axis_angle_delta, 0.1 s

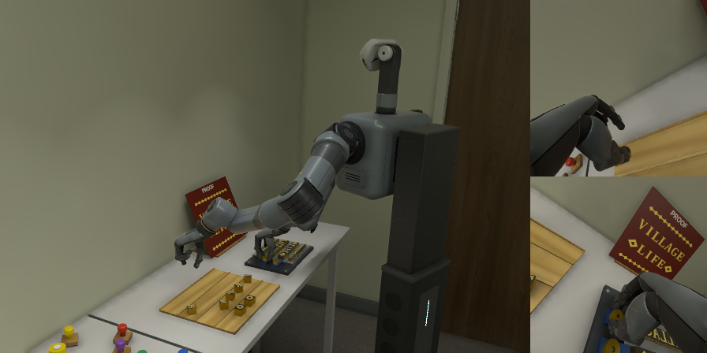R 406 180 842, 1 0 -100, 98 19 1, 15, tips 15 29 123, 25 59 124, 6 62 125, -14 43 56. L 366 530 934, 3 1 -100, -79 -61 -4, 16, tips 16 -24 123, 25 -68 125, 6 -44 75, -13 -40 66. Base. Camera -853 1256 1613, 73 -62 -27, -64 -77 2

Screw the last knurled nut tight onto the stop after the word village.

right position: -0.1 0.1 -0.1; rotation: -0.02 -0.02 -1.00 28.0; gripper: 0.1; thumb: 0.1 0.2 0.0; index: 0.0 -0.1 0.0; middle: 0.0 -0.1 0.0; ring: 0.0 0.0 0.0
left position: 0.0 0.0 -0.1; gripper: 1.6; thumb: 0.0 0.0 0.0; index: 0.0 0.0 0.0; middle: 0.0 0.0 0.0; ring: 0.0 0.0 0.0
